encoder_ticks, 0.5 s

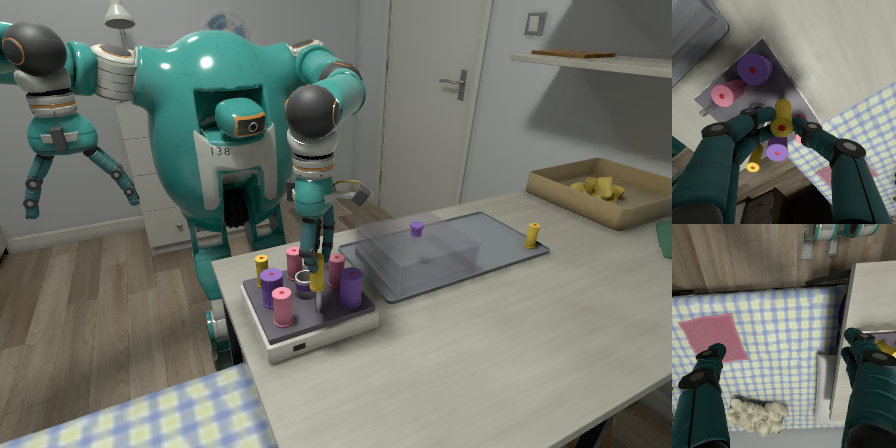R joints 83 88 -65 119 103 -89 -40, 377 -311 1034, 0 0 -100, 0 100 0, 126, tips 0 -75 146, 12 74 147, -12 74 147. L joints 95 14 -64 34 -100 92 0, 595 17 962, 1 0 -100, 79 -62 0, 16, tips 0 16 145, 12 -17 146, -12 -16 147. Torso joints 487. Base. Camera 1099 -186 1310, -80 38 -46, 43 91 0
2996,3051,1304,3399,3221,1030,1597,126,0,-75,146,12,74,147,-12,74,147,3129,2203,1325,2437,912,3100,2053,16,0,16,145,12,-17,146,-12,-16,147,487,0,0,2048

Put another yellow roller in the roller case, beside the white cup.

2996,3050,1304,3399,3221,1030,1597,126,0,-75,146,12,74,147,-12,74,147,3098,2173,1310,2389,903,3058,2026,1,0,7,142,12,-9,144,-12,-6,144,487,0,0,2048
